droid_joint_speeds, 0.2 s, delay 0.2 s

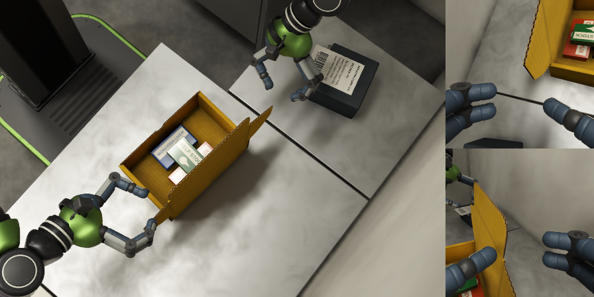R joints 18 12 74 68 -110 -16, 583 -152 1055, 58 78 -22, 81 -53 25, 44, tips 0 -31 129, 12 30 130, -12 30 131. L joints 11 20 66 31 -108 -15, 604 183 959, 41 -54 -73, -91 -21 -36, 45, tips 0 32 129, 12 -31 131, -12 -31 131. Torso joints 808. Base. Camera 764 -189 2030, -16 19 -97, 76 65 1

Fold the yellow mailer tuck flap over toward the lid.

[-0.16, 0.00, -0.05, 0.03, 0.14, 0.04, 0.79, 0.000, 0.003, 0.000, 0.000, -0.001, 0.000, 0.000, -0.020, 0.000, 0.00, 0.00, 0.01, 0.00, 0.00, 0.00, 0.63, 0.000, 0.000, 0.000, 0.000, 0.000, 0.000, 0.000, 0.000, 0.000, 0.000, 0.000, 0.000, 0.00]
